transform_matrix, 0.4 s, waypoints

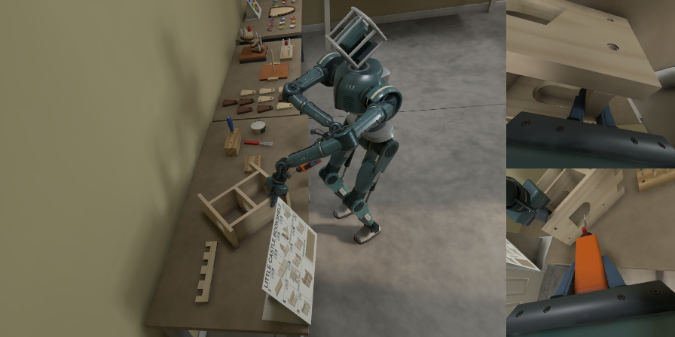R 400 134 144, 75 5 -66, -21 -93 -30, 42. L 686 235 105, 49 10 -87, -21 98 0, 18. Base. Camera 1013 1298 1386, -19 -71 -68, -90 40 -17
right matrix: 0.631 -0.208 0.747 0.400 -0.364 -0.930 0.049 0.134 0.685 -0.303 -0.663 0.144; gripper: 0.042
left matrix: -0.848 -0.211 0.485 0.686 -0.184 0.977 0.105 0.235 -0.497 0.000 -0.868 0.105; gripper: 0.018
base: 0.000 0.000 0.000

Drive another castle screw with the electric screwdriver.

right matrix: 0.546 0.027 0.837 0.388 -0.118 -0.987 0.109 0.163 0.829 -0.158 -0.536 0.120; gripper: 0.032
left matrix: -0.846 -0.215 0.487 0.686 -0.188 0.977 0.105 0.236 -0.498 -0.003 -0.867 0.105; gripper: 0.001
